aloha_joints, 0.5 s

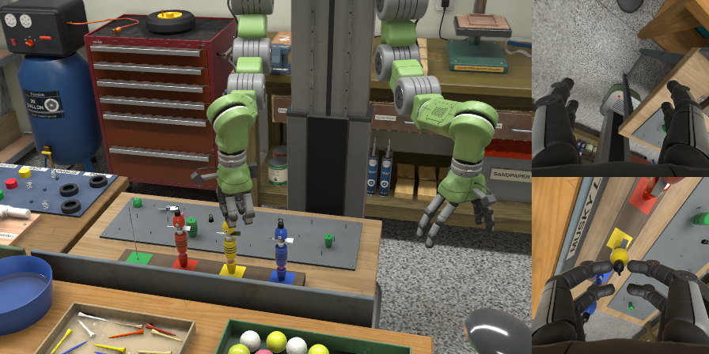R joints -10 21 43 45 126 140 -77, 604 -110 168, 0 0 -100, -85 -53 0, 17, tips 19 -16 131, 18 17 131, -18 16 131, -18 -16 131. L joints 20 5 63 40 127 138 -130, 538 366 162, 0 0 -100, 53 -85 -1, 126, tips 18 74 147, 18 -74 147, -18 -74 147, -18 74 147. Torso joints 825. Base. Camera 1589 222 871, -84 -22 -50, -24 97 -2
[0.351, 0.083, 1.099, 0.700, 2.223, 2.404, -2.275, 1.00, 0.018, 0.074, 0.147, 0.018, -0.074, 0.147, -0.018, -0.074, 0.147, -0.018, 0.074, 0.147, -0.167, 0.371, 0.749, 0.780, 2.199, 2.441, -1.337, 0.13, 0.019, -0.016, 0.131, 0.018, 0.017, 0.131, -0.018, 0.016, 0.131, -0.018, -0.016, 0.131, 0.825, 0.000, 0.000, 0.000]

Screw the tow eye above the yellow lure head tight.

[0.351, 0.084, 1.097, 0.700, 2.224, 2.403, -2.274, 1.00, 0.018, 0.074, 0.147, 0.018, -0.074, 0.147, -0.018, -0.074, 0.147, -0.018, 0.074, 0.147, -0.132, 0.261, 0.984, 0.605, 2.270, 2.347, -2.474, 0.14, 0.019, -0.016, 0.131, 0.018, 0.016, 0.131, -0.018, 0.016, 0.131, -0.018, -0.016, 0.131, 0.825, 0.000, 0.000, 0.000]
